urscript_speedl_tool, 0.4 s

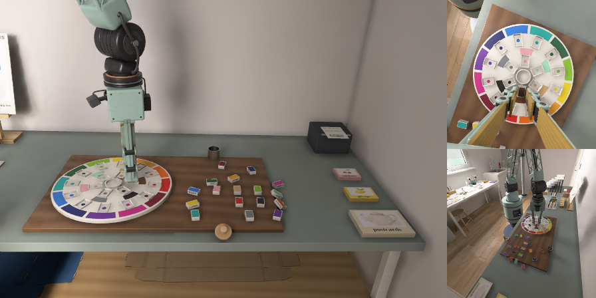R -226 504 859, 0 100 0, -29 0 96, 26. Base. Camera 566, 2 45 89, 100 -5 0

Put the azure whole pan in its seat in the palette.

speedl(in_tool([-0.138, -0.063, -0.028, 0.00, 0.00, 0.63]), a=5)
rq_move(217)
set_base([0.000, 0.000, 0.000])
